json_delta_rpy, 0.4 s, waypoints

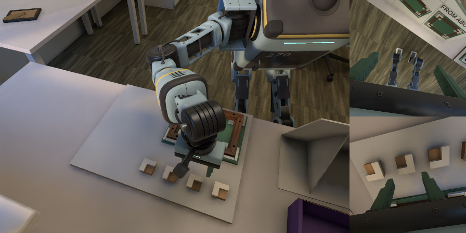R 605 -403 69, 0 1 -100, -33 -94 -1, 54. L 427 67 256, 0 0 -100, 0 -100 0, 110. Base. Camera 887 -452 628, -64 -2 -77, -1 100 -2

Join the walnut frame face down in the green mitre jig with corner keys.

{"right": {"position": {"x": 6.2, "y": -5.7, "z": -12.3}, "rotation": {"roll": -0.7, "pitch": -0.7, "yaw": -0.2}}, "left": {"position": {"x": -0.2, "y": 0.0, "z": -0.1}}, "base": {"forward": 0.0, "left": 0.5, "turn_left": 0.0}}
